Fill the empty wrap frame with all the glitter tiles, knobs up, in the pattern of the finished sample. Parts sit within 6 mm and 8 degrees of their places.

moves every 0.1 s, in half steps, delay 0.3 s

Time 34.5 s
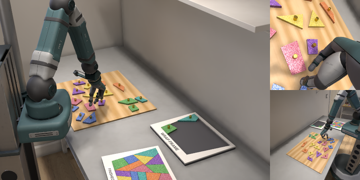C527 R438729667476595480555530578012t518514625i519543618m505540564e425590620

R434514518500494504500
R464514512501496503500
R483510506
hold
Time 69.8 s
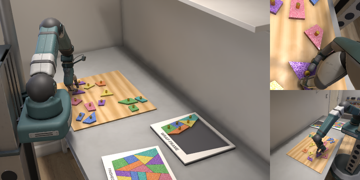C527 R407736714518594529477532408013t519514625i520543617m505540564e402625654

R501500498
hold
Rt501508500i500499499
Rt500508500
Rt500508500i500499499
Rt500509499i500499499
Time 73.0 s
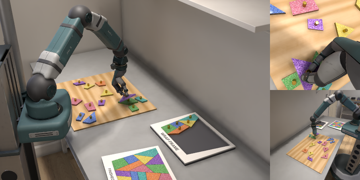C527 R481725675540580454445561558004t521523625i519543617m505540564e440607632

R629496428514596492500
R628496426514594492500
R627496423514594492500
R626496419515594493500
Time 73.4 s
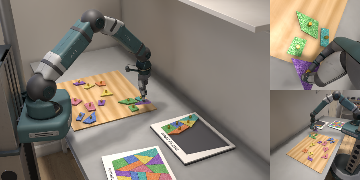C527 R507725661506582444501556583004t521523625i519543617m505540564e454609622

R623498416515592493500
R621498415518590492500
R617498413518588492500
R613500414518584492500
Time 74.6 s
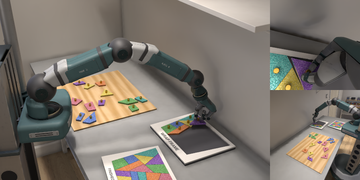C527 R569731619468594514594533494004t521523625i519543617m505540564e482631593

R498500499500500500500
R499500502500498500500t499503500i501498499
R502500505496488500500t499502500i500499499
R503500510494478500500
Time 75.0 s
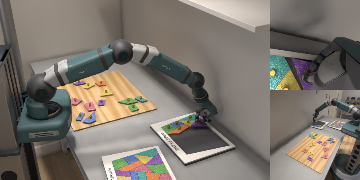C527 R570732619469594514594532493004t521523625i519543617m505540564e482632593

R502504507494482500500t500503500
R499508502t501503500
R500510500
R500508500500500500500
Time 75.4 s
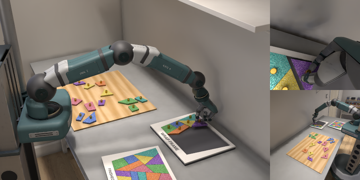C527 R570732620468594508595532501005t520521626i519544617m505540564e483634594

R500510500
R500510500
R500504504
R501498509
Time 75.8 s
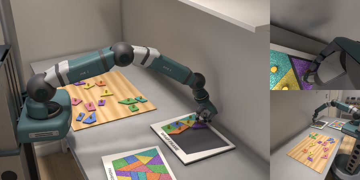C527 R570734620467594507595533502005t521522626i519544617m505540564e483635594

R500496513
R500498513
R500500511
R499502508500500500500
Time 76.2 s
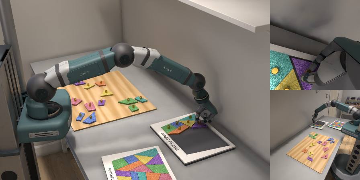C527 R570735621467594507595533502005t521522626i519544617m505540564e483636594

R500502506
R502502505
hold
hold
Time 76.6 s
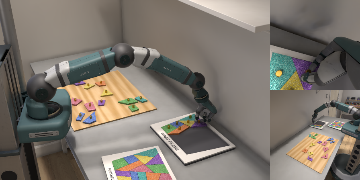C527 R570735623467594508594533503005t521522626i519544617m505540564e483637595

hold
Rt499495500i500499500
Rt500495500
hold
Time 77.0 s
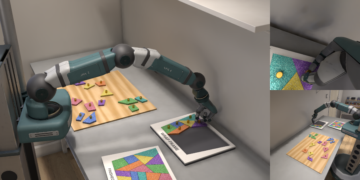C527 R571736623467594508594533503005t521522626i519544617m505540564e484638596

Rt500495500
hold
Rt499496500
Rt499497500
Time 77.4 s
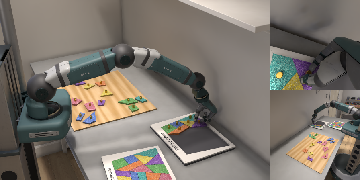C527 R571736623467594508594533503010t520517626i519544617m505540564e484638596

Rt499497500
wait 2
R504500500i501498500
R506498500
R504488500
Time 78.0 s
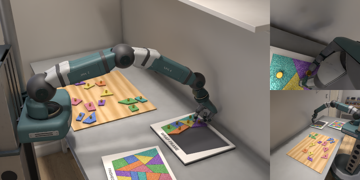C527 R571736623467594508594533503016t519511626i519544617m505540564e484638596

R499478502t500501499i500501500
R491470507t499502499
R479468516501500498500
R454478532503498499500t499502500
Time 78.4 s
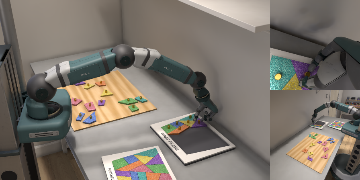C527 R572734623467594508594533503015t519511626i520542617m505540564e484638596

R431492549502494501500
R411500563502492501500
R401500572502490501500
R395498576504490501500
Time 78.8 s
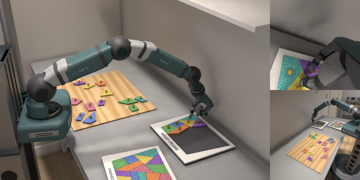C527 R565729628468594508595532504013t518513625i520543617m505540564e480630597

R395500576504490501500
R397500577504488501500
R397500577502486501500
R394500578504486501500
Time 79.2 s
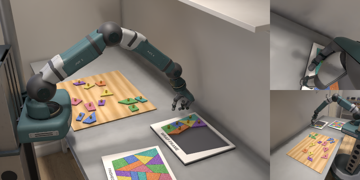C527 R544729643467594508594532511013t518514625i520543617m505540564e472617604

R394500578504486501500
R394500578504484501500
R396500579503484503500
R395500581503484503500
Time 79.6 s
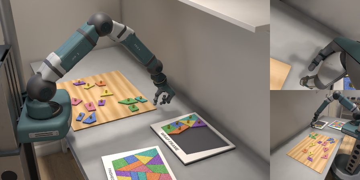C527 R522729658467594507593531521013t518514625i520543617m505540564e462609611

R397500577503484503500
R409504567502486501500
R427508554502488501500
R452512538502492501500
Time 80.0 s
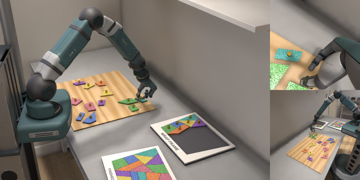C527 R501729674465594505589532533013t518514625i520543617m505540564e453605619

R473514520
R488508508
hold
R499500502
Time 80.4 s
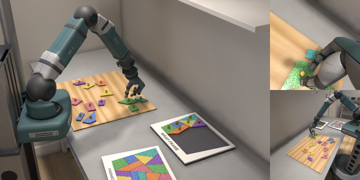C527 R488731684464593503586532540013t518514625i520543617m505540564e447605625

hold
R500502500
R500506500
R500512500500498500500
R499518502
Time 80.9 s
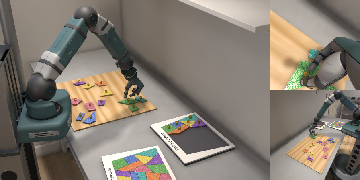C527 R487732685464593503586532540013t518514625i520543617m505540564e446606626

R500518500
R500514500
R500510500
R500506500
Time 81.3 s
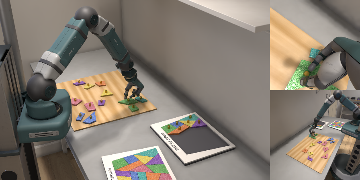C527 R487734685464593503586532540013t518514625i520543617m505540564e447607627

hold
hold
Rt501508500i500498499
hold
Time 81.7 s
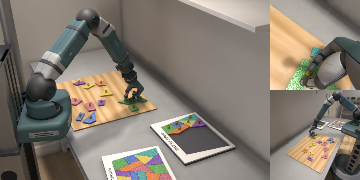C527 R487737685464593503586532540013t518514625i520543617m505540564e448609628

Rt501508500i500498499
Rt500508500i500498499
Rt500509499
Rt501508499
Rt502507499
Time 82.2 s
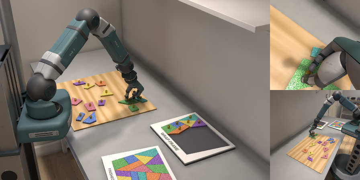C527 R487737685464593503586532540007t519520625i519542617m505540564e448609628

Ri501497498
Ri501496498
hold
hold
R504486495500502500500
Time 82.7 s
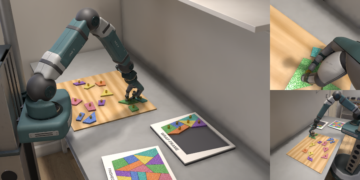C527 R487737685464593503586532540005t520521626i521543617m505540564e448609628

R511472487
R532454471498504499500
R554448452498508499500
R576460434496510499500
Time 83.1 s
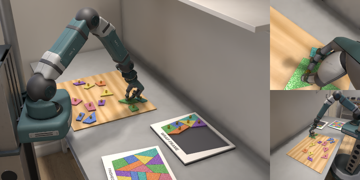C527 R488735684464593503586532540005t520521626i522543618m505540564e448608627

R589478422496512499500
R595492416496514499500
R599498413496514499500
R599500413494512498500
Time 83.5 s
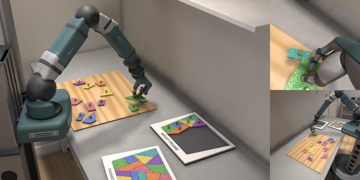C527 R500726673465594503588532534005t520521626i522543618m505540564e449603620

R597500412494510498500
R599500413494510498500
R597500412496510499500
R599500413496510499500
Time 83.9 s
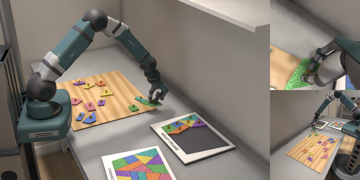C527 R520726656466594504592532524005t520521626i522543618m505540564e458605611

R597500412496508499500
R599500413496508499500
R598498415496508499500
R595498416496506500500
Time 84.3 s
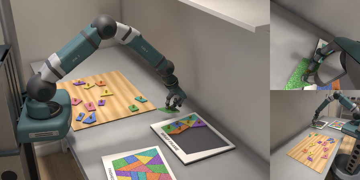C527 R540726639467594503593532516005t520521626i522543618m505540564e467610603

R593502417496504500500
R581514426496504499500
R565526441
R542528462498502499500
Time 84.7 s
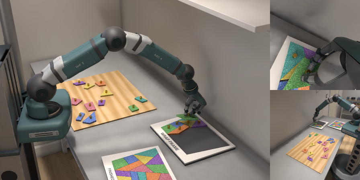C527 R560725621467594501594533511005t520521626i522543618m505540564e476620596

R522524481
R509514493
hold
hold
